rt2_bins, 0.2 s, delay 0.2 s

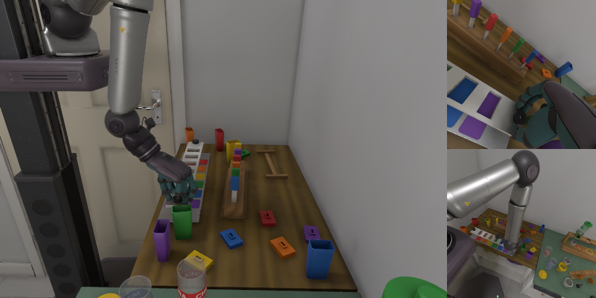R 349 -221 70, -1 0 -100, 99 -13 -1, 29, tips 15 25 124, 24 69 125, 6 69 125, -10 41 65, -21 39 59. Camera 438 -843 493, 4 91 -42, 100 -4 1

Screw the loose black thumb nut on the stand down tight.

0 128 128 127 130 129 212 178 128 128 128 128 128 128 128 128 128 128 128 129 128 128 128
